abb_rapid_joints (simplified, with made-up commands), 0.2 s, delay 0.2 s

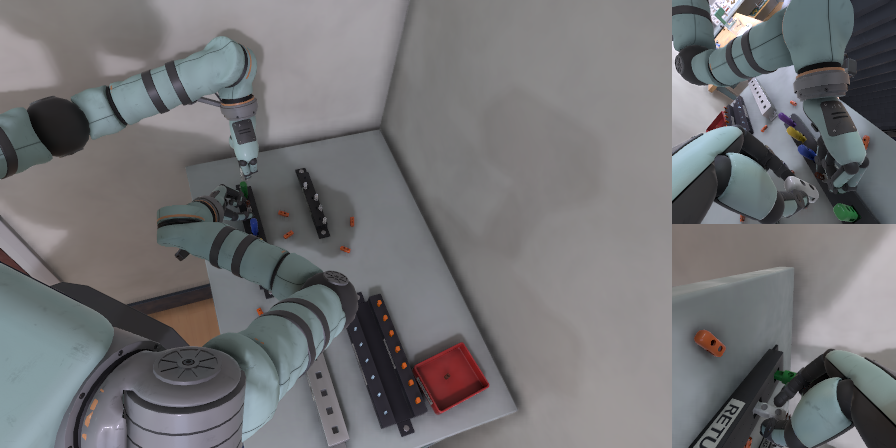R joints 56 23 -78 101 29 -109 69, 484 -33 41, 48 -55 -68, 76 65 1, 7, tips 12 25 104, 13 53 104, 6 38 53. L joints 72 11 -37 57 120 -123 -39, 510 -22 137, 8 8 -99, 66 74 12, 4, tips 14 -28 104, 14 -51 105, 6 -38 53. Torso joints 237. Base. Camera 40 -359 865, 51 15 -85, 41 -91 9
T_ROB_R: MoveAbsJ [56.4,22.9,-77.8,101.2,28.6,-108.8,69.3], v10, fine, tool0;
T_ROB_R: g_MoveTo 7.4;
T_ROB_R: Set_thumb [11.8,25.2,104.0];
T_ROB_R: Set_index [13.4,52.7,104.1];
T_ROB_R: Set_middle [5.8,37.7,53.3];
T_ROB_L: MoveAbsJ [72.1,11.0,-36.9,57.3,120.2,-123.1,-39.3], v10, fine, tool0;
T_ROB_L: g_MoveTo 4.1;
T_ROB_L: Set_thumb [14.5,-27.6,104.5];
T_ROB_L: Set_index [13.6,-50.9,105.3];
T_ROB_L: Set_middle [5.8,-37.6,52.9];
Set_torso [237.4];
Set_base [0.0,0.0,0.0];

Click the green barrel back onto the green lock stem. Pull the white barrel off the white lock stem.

T_ROB_R: MoveAbsJ [57.3,24.3,-74.2,105.4,33.5,-112.0,68.3], v100, fine, tool0;
T_ROB_R: g_MoveTo 10.0;
T_ROB_R: Set_thumb [12.8,23.2,104.0];
T_ROB_R: Set_index [12.4,54.1,105.4];
T_ROB_R: Set_middle [4.8,37.5,58.8];
T_ROB_L: MoveAbsJ [82.2,12.2,-39.7,50.7,116.8,-130.0,-43.4], v300, fine, tool0;
T_ROB_L: g_MoveTo 0.0;
T_ROB_L: Set_thumb [14.2,-34.6,102.4];
T_ROB_L: Set_index [14.3,-42.8,103.2];
Set_base [0.1,0.0,0.0];
